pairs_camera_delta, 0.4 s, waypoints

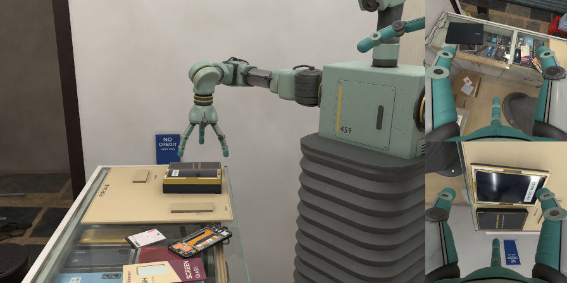R -33 23 1377, -2 95 32, -90 -16 41, 142, tips 0 -82 146, 71 41 146, -71 41 147. L 277 -96 599, -74 67 4, -53 -62 58, 142, tips 0 82 147, 71 -41 147, -71 -41 147. Base. Camera 552, 0 -96 -29

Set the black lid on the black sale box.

R: position x=-9 y=-10 z=+51 rotation rx=-0.4 ry=+30.7 rz=+21.4 thumb thumb_x=+0 thumb_y=+0 thumb_z=+0 index index_x=+0 index_y=+0 index_z=+0 middle middle_x=+0 middle_y=+0 middle_z=+0 | L: position x=-1 y=-1 z=+0 | base forward=+0 left=+0 turn_left=+0.0
